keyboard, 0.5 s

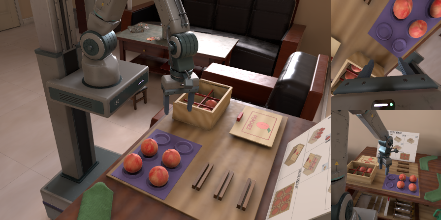R 61 502 786, 0 100 4, -96 1 -28, 70. Camera 1401, 2 54 84, 100 -4 0

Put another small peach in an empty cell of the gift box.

> a77 f12 s89 i7 j2 z3
